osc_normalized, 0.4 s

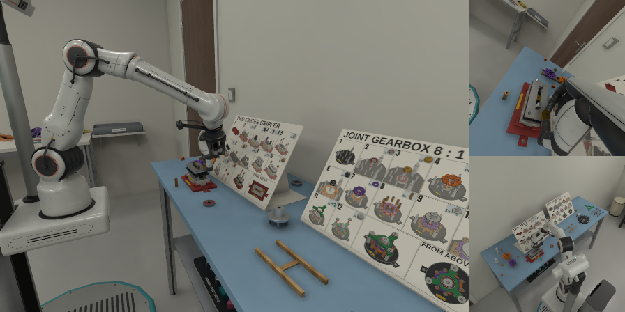R 558 -98 73, 2 3 -100, 27 96 3, 8, tips 22 44 154, 26 82 156, 9 63 99, -14 59 88, -31 58 79. Base. Camera 232 -1001 387, 43 86 -26, 89 -45 -1

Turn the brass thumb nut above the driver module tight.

[0.000, 0.000, 0.000, 0.000, 0.000, 0.000, 0.79, -0.051, -0.043, 0.010, 0.037, 0.039, 0.009, 0.000, 0.000, 0.000, 0.000, 0.000, 0.000, 0.000, 0.000, 0.000, 0.000, 0.000, 0.000]
